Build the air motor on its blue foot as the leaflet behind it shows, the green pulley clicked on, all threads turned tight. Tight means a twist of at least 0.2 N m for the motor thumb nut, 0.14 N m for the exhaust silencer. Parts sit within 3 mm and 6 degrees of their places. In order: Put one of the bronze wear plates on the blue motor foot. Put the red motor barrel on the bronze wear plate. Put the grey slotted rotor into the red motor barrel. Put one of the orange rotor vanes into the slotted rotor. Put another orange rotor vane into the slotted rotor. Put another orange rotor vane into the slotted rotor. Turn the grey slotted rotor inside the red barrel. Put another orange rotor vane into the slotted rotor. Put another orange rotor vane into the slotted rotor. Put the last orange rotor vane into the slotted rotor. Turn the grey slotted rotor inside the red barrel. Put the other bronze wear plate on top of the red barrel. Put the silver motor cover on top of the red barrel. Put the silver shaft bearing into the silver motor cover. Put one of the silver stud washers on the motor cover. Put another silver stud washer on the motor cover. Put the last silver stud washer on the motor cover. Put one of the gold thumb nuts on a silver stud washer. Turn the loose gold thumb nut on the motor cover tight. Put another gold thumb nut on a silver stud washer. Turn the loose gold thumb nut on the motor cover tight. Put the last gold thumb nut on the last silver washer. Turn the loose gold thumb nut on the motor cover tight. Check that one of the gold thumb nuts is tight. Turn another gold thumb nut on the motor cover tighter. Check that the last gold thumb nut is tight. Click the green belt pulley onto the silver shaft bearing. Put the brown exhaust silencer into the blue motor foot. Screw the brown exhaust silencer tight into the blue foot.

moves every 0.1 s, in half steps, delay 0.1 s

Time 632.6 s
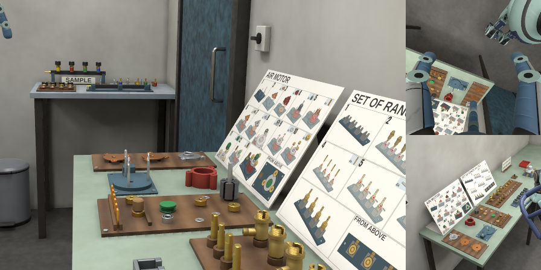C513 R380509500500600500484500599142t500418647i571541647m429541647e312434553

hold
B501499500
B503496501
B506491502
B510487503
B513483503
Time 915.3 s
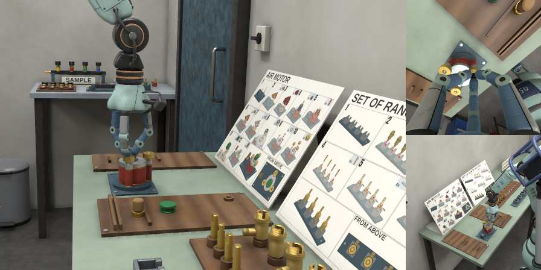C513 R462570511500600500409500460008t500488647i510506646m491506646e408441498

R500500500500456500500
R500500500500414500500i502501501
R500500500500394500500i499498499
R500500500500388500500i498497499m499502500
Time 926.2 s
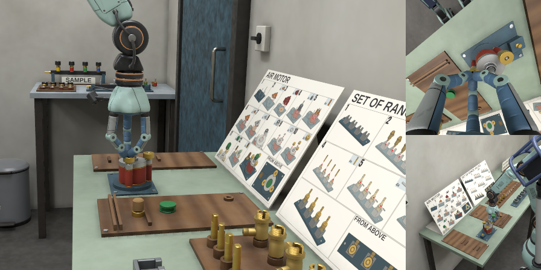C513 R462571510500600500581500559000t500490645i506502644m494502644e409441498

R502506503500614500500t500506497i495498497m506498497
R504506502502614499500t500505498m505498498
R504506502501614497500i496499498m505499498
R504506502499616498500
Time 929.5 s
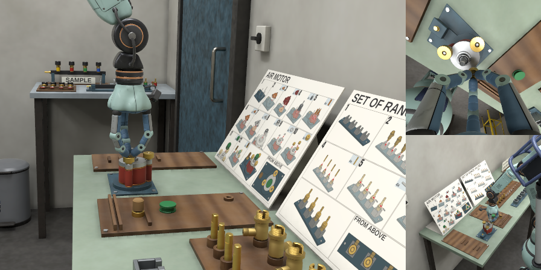C513 R462570510501600500553499415008t500488646i510506646m490505646e408441497

R500502500500388500500
R500500500500388500500
R500500500500390500500
R500500500500388500500
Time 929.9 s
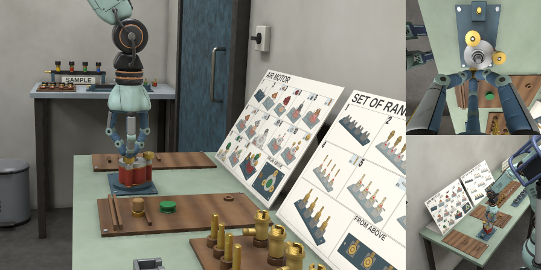C513 R462570511501600500599499483008t500488646i510506646m490505646e408441497

R500500500500388500500
R500500500500388500500
R500500500500390500500
R500500500500388500500
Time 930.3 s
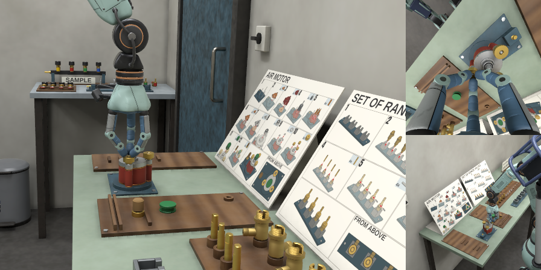C513 R462570511500600501578499563008t500488646i510506646m490505646e408441497

R500500500500388500500
R500500500500388500500
R500500500500390500500
R500500500499388498500
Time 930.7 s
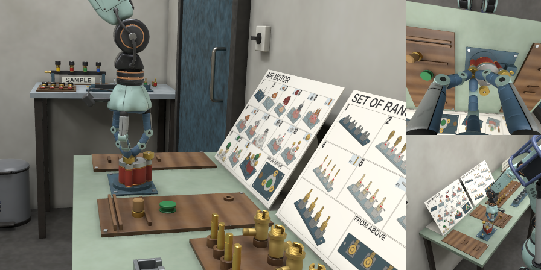C513 R462570511499600501505499600008t500488646i510506646m490505646e408441497

R500500500499388498500
R500500500500390500500
R500500500500390500500
R500500500500386500500
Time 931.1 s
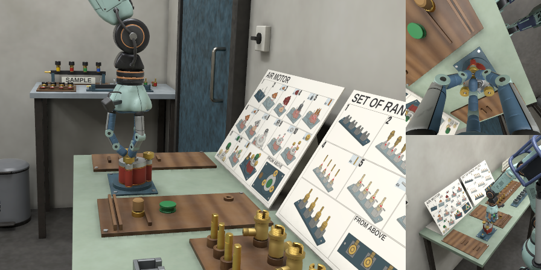C513 R462570510499600500429500570008t500488646i510506646m490505646e408441498

R500500500500388500500
R500502500500394500500
R500508500500434500500
R500512500500484500500
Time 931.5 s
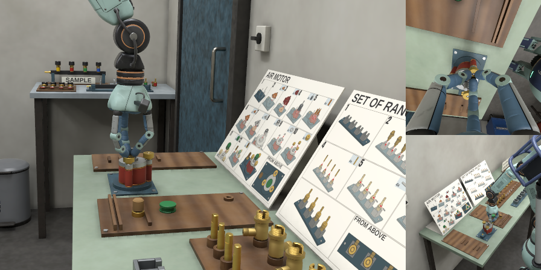C513 R462570510499600499400499500007t500488646i510506646m490505646e409441498

R500512500500544500500
R500510500500590500500i501500501m500502501
R502510499500612500500m499502501
R502510499500614500500
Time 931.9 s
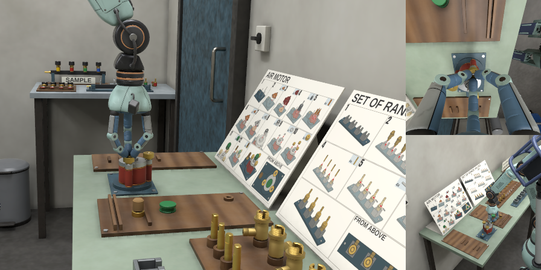C513 R462571510499600500408500538007t500488647i510505646m491505646e409441498

R500510500500616500500m498501502
R500510500500616500500i501502502m498501502
R500510500498616501500
R500510500498616501500
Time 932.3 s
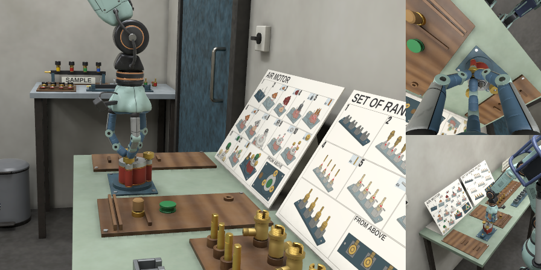C513 R462571510500600500467500594007t500488647i510505646m491505646e409441498

R500512500500616500500i501503502m497502502
R500512500500614500500t500501500
R500512500501614502500i501504503m497503503
R500512500501614502500
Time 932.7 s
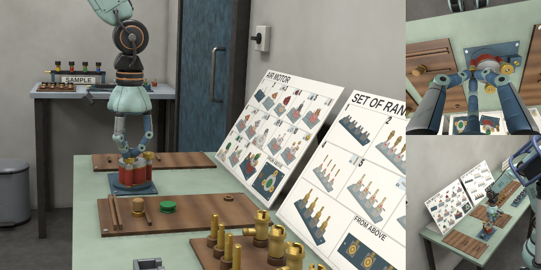C513 R462571510500600500549500587007t500487647i510504646m490505646e409441498

R500512500498616501500i502505503
R498512501498614501500
R500512500501616502500t500502499i503506502
R500512500501614502500m497504502
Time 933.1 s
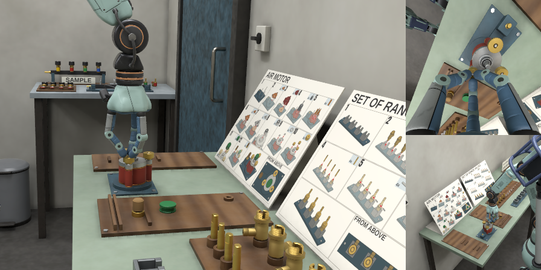C513 R462570510501600500598499521007t500488647i509504646m490505646e409441498

R500512500500584500500
R500512500500540500500i504506503m497504503
Ri504506503
R501512502i504506503m496503503
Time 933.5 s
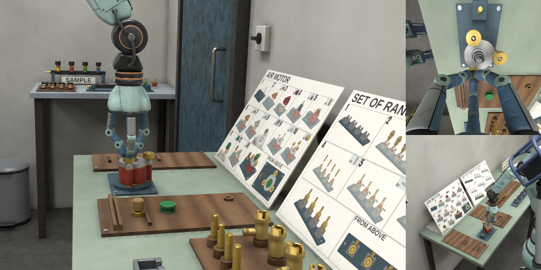C513 R462570510501600500596499473007t500488646i509505646m490506646e408441498

hold
R503500501500500500500t500499500
Ri505506503
Ri503503501
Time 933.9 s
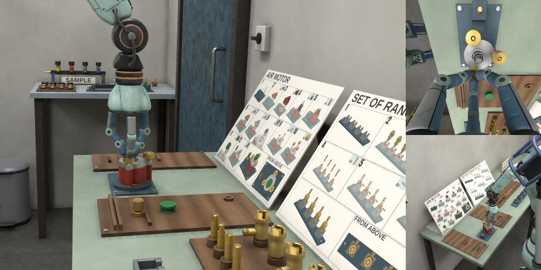C513 R463570510501600500596499474011t500488646i511509648m488508648e408441497

Ri499497499m501499499
Ri497496498m502498498
Rm503498498
R497498499i498498499
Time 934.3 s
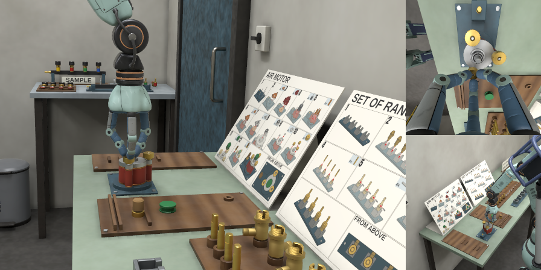C513 R463570510501600500596499473011t500488646i511508648m488507648e408441498

R496494498499496503500
R497494499499456503500m502498499
R500498500500412500500
R500500500500390500500m500499500
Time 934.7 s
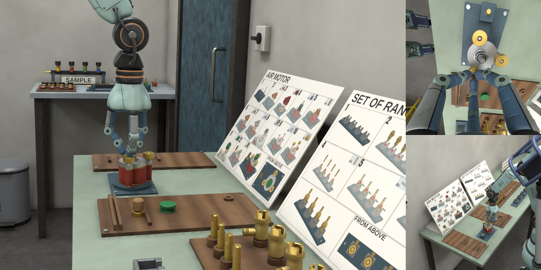C513 R462569510500600500600500496008t500488646i510506647m490506647e408441497

R500502500500386500500
R500502500500384500500
R500500500500384500500
R500500500500386500500
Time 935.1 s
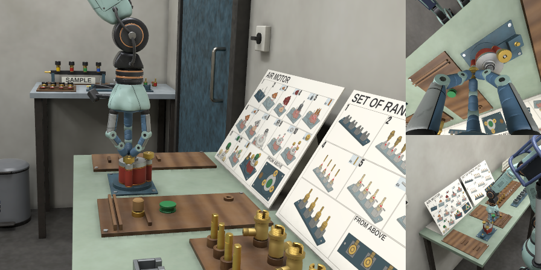C513 R462570510500600500568500573008t500488646i510506647m490506647e408441497

R500500500500384500500
R500502500500384500500
R500502500500386500500
R500500500500386500500
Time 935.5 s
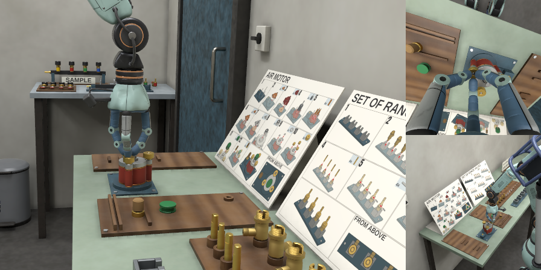C513 R462570510500600500488500599008t500488646i510506647m490506647e408441497

R500500500500386500500
R500500500500386500500
R500500500500386500500
R500500500500386500500
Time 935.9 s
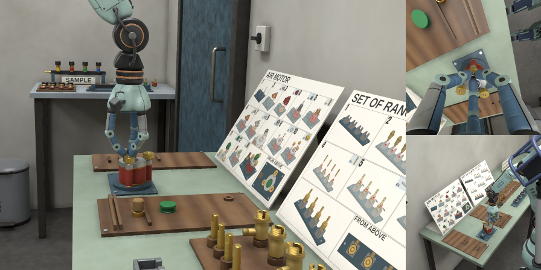C513 R462570510500600500417500555008t500488646i510506647m490506647e408441497

R500502500500392500500
R500502500500428500500
R500500500500472500500
hold
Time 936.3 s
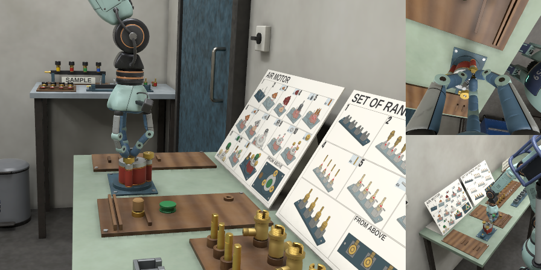C513 R462570510499600500400499495008t500488646i510506647m490506647e408441497

hold
R499508498
R499512498499508498500
R500510500500548500500m500501500
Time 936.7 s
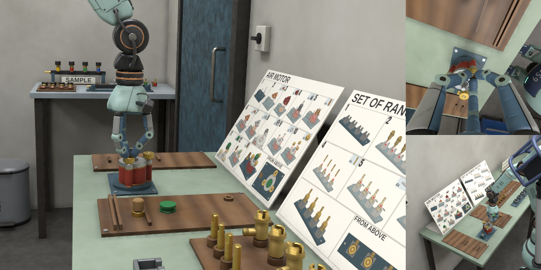C513 R462570510500600500400500495008t500488646i510506647m489505647e408441497

R500510500500590500500i501500500
R500510500500608500500
R500510500500614500500
R500508500500612500500m499500501
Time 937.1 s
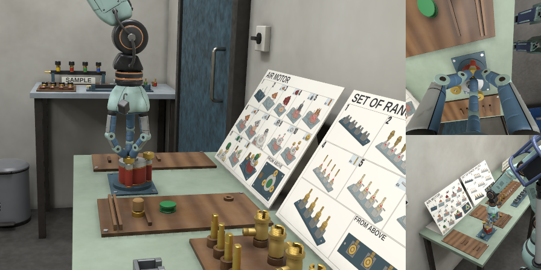C513 R462571510500600500418500557008t500488646i510505646m491506646e408441498

R500508500500612500500i500502501
R502508499500612500500m498499501
R502508499500616500500i500503502
R502508499498616501500m498499502
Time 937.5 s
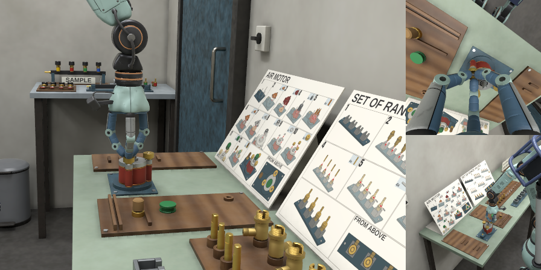C513 R462571510500600500486500599008t500488646i510505646m491507646e408441497

R501510497498616501500
R501510497500614500500m497498502
R499510498500614500500
R499510498500614500500
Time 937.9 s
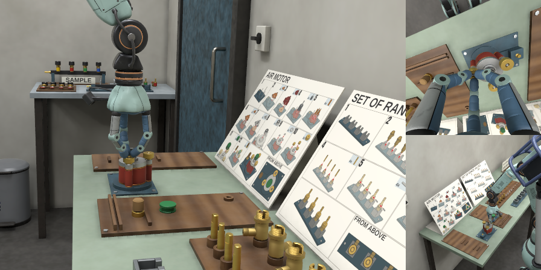C513 R462570510500600500566500575008t500488646i510505647m491507647e408441497

R501510497500612500500i500503501m496498501
R499510498501616502500
R499510498501614502500m495498501
R498510497499614503500m495497501
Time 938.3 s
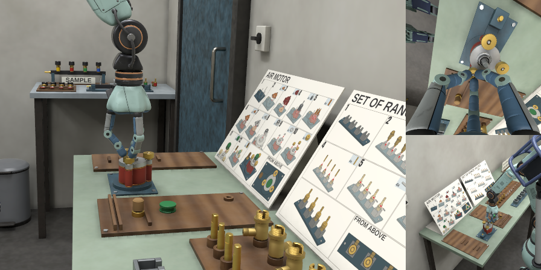C513 R462571510501600500600499500008t500488646i510505646m491507646e408441497

R498510497498612501500
R498510497498612501500m495498502
R496510498501616502500i501504502m494498502
R496510498501614502500
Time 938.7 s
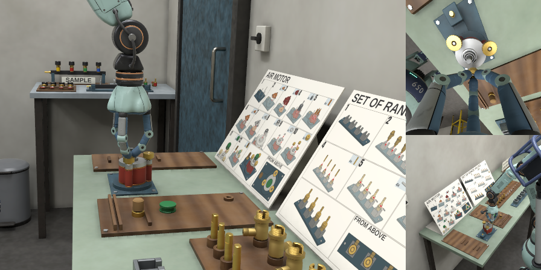C513 R463571510501600500567499426007t500488646i510505646m491506646e409441498

R496510498501612502500i501505502
R496510500498614501500
R496510500498614501500
R496510500501614502500i500508502m493499502
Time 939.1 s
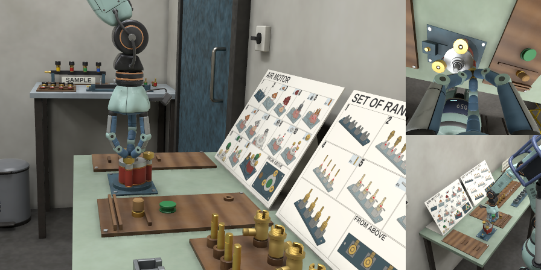C513 R463571510501600499489499401008t500488646i512503646m490505646e408441498

R496510498501616502500
R494510499501614502500i499509502m493499502
R496510500500606500500i500509503m493499503
R496510500501566502500
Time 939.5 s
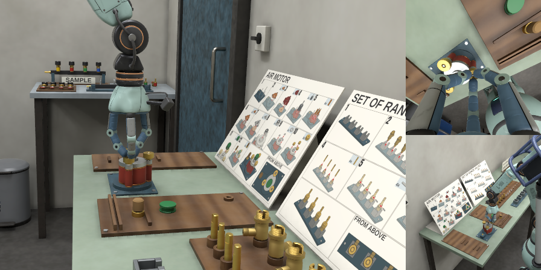C513 R463571510501600500418500442008t500488646i511503646m490505646e409441497

R497510502501524502500i500510503
Ri500510503
Ri501511503m493500503
R497510502t500494500i507515502m487503503
R497504502t500488500i514519502m480507502
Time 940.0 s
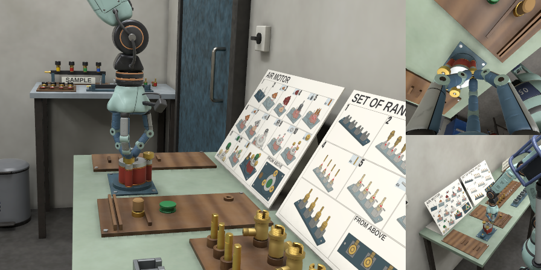C513 R462571510500600500409500459007t500488646i510504646m490505646e409441497

R497498502500492500500i516519501m478509502
R498494501500452500500i509502500m482509502
R500494500500410500500i502493499m500503499
R500498500500388500500i498491499m507500499
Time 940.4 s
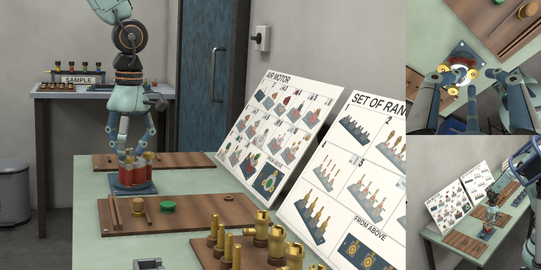C513 R462570510500600500416500445042t500476646i523521648m470513648e408441497

R500500500500384500500m508498499
R500500500500384500500m505499499
R500500500500382500500
R500502500500384500500
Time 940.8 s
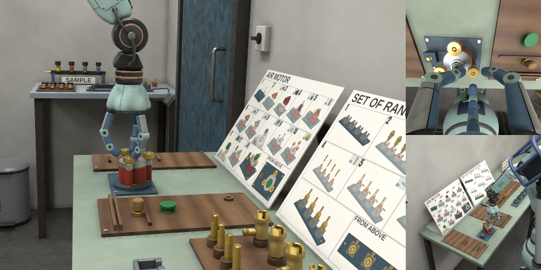C513 R462570510500600500487500401034t500476646i521513647m477513647e408441497

R500502500500384500500
R500500500500384500500
R500500500500384500500
R500500500500382500500
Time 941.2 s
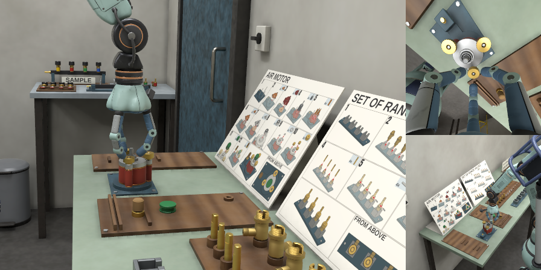C513 R462570510500600500567500426034t500476646i521513647m478513647e408441497

R500502500500392500500
R500508500500432500500
R499516498
R500518500
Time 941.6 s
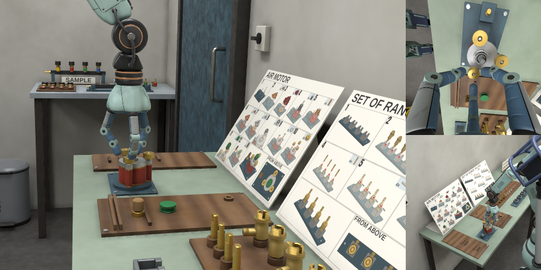C513 R462571510500600500599500490034t500476646i521513647m478513647e408441497

R500518500
hold
hold
hold
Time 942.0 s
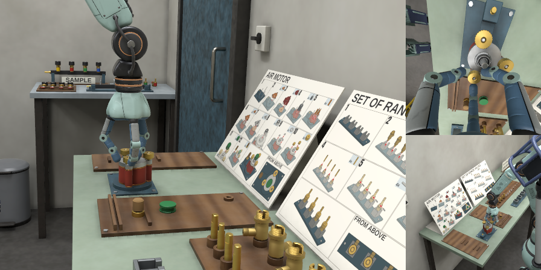C513 R462574510500600500600500491034t500476646i521513647m478513647e411442498

Rt500504500i496497500m509495500
hold
Rt500504500i496497500m504497500
Rt500504501i495497500
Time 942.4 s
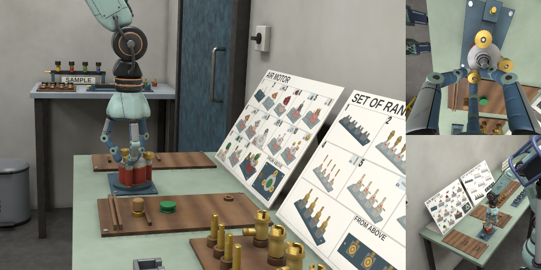C513 R462574510500600500600500491025t500479646i519511647m484510647e411442498

Rt500504500i499500499m500500499
Rt500501500i498499499m502499499
R500502500t500509495i485491492m516491492
Rt500518489i474485483m527485483
Rt500518490i474485483m526485483
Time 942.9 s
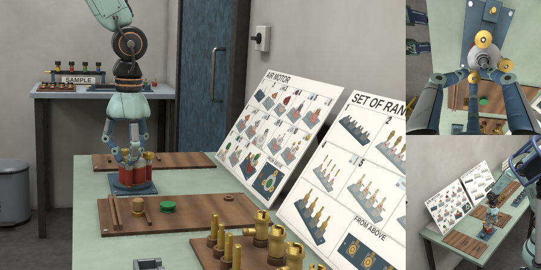C513 R462574510500600500600500491021t500482646i517510647m484509647e411442498

Rt500518490i474486483
R500500500498510501500t500519490i473486483m526484482
R501502502498530501500i472485482
R501502502500544500500t500521488i470485480m528483480
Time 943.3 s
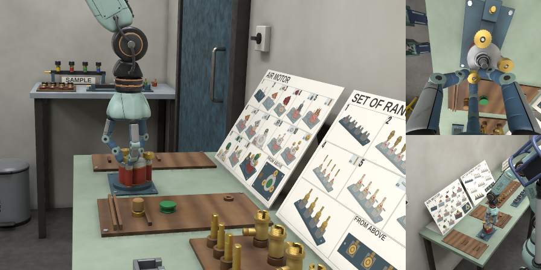C513 R462574510500600500599500488019t500483645i517508646m486509646e411443498

R501502502500550500500t500524486i467484477m531481476
R501502502500550500500t500526484i464483473m533479472
R503502501500550500500t500527482i462483470m533477470
R503502501500552500500i462483471
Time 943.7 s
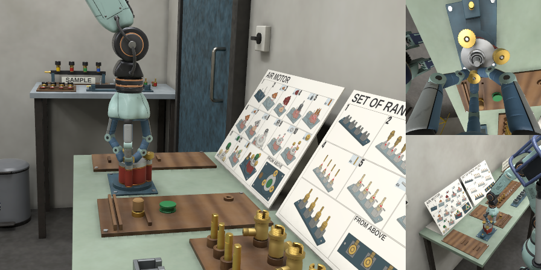C513 R462574510500600499589500455019t500483645i517507646m487510646e411443498

R503502501500550500500i462484471m532477471
R503502501500550500500
R503500501500552500500
R503500501500540500500t500527483i460486471m532476471
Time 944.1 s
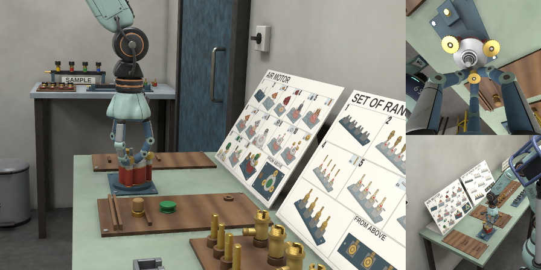C513 R462574510499600499566500425019t500483645i518506646m487510646e412443498

hold
R504500500500506500500i459489470m531475471
hold
Ri459490471m531474471
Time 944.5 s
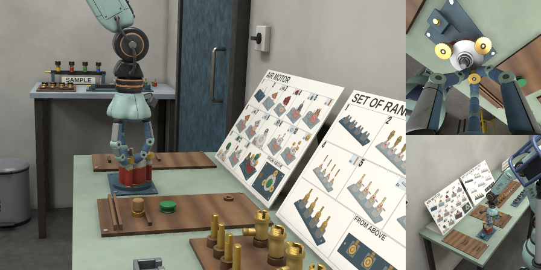C513 R462574510499600499552500415019t500484645i518504646m487510646e412443498

R503500501499490498500t500515493i477492488m518486488
R503500501501472497500t500499500i500500501m501500500
R502500499502468499500t500498500i502501500m499501500
Rt500496500i504502500m498502500
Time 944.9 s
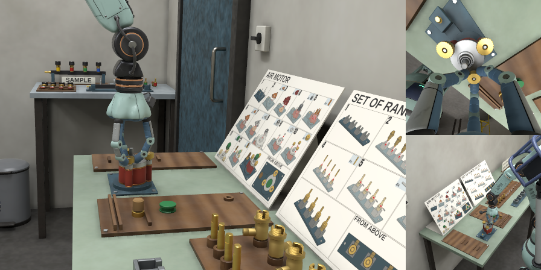C513 R462574510500600499560499420020t500482646i518504646m486511646e411443498

hold
hold
R500500500500480500500t500500499
R500500500500444500500t500499500i500502500m497501500
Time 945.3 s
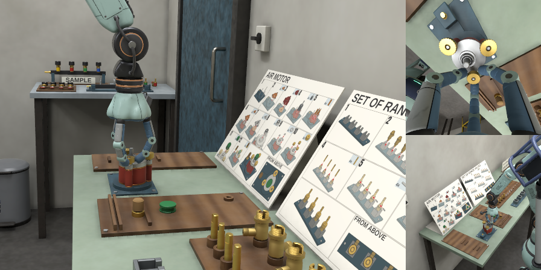C513 R462574510500600500566500425027t500479646i522506646m484513646e411443498

R500500500500420500500t500498501i500504500m496500500
R500500500500412500500i499504500
R500500500500434500500t500498501i499503500m497499500
R500500500500466500500i500502500
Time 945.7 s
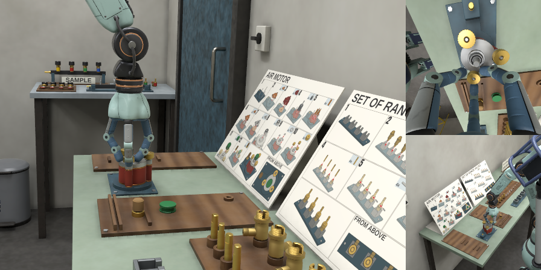C513 R462574510500600500594500467031t500477646i522510646m481513646e411443498

hold
hold
Rt500505500i495498500m504498500
Ri491496500
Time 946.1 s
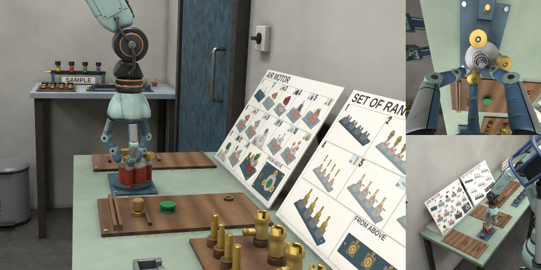C513 R462574510500600500598500482032t500476646i521511646m479512646e411443498

Rt500505500i496499500m504498500
Rt500505500i500501500m504498500
Rt500499500i501501500m504497500
Rt500506497i491495496m507496496
Rt500517491i477486486m520488487
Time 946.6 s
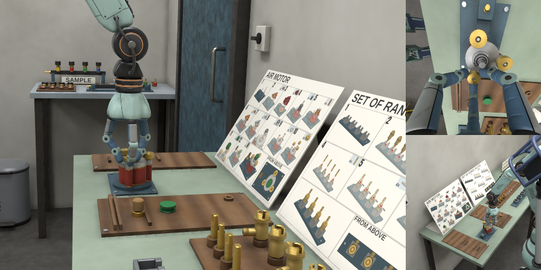C513 R462574510500600500598500481024t500481647i518511647m484510647e411443498

Rt500522488i471483481m526485482
R500500500500502500500
R500498500498508501500t500524486i470484478m528483479
R501498502498514501500t500526484i467482475m530481476
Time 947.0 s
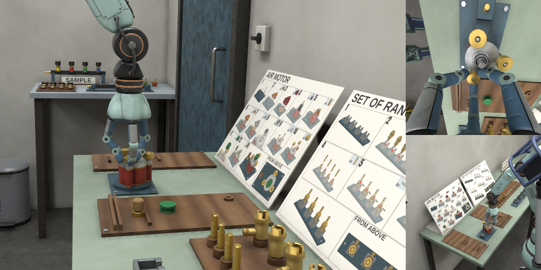C513 R462575510500600500598500480019t500483646i516508646m486510646e411443498

R501498502500518500500t500529482i464481471m533479472
R500498500500518500500m532479472
R500498500500518500500i463483471
R501498502500518500500m531477472
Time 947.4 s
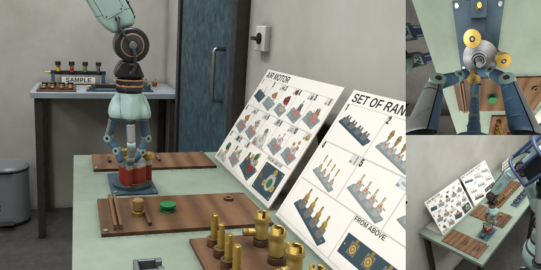C513 R462575510499600499595500468019t500483646i517506646m487511645e412443498

R500498500499518498500
R500498500499518498500
R500498500500518500500i462486472m530475472
R502496499500518500500
